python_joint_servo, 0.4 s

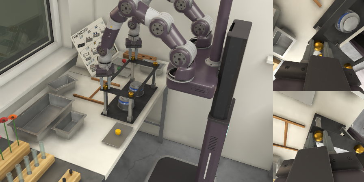R joints 0 47 6 105 0 23 57, 459 -192 975, -1 0 -100, -84 -54 1, 27. L joints -1 44 11 103 1 22 -59, 457 183 972, 0 -1 -100, -86 -52 0, 27. Torso joints 836. Base. Camera -204 1395 1861, 31 -77 -55, -92 -39 4
right.servo_j([0.007, 0.818, 0.107, 1.825, -0.002, 0.396, 0.997])
right.gripper.move(0.027)
left.servo_j([-0.012, 0.775, 0.192, 1.790, 0.019, 0.379, -1.032])
left.gripper.move(0.027)
torso.move(0.836)
base.move(0.000, 0.000, 0.000)

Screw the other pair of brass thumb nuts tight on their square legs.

right.servo_j([0.009, 0.835, 0.098, 1.829, 0.010, 0.384, 1.982])
right.gripper.move(0.020)
left.servo_j([-0.018, 0.755, 0.245, 1.756, -0.009, 0.374, -1.995])
left.gripper.move(0.021)
torso.move(0.838)
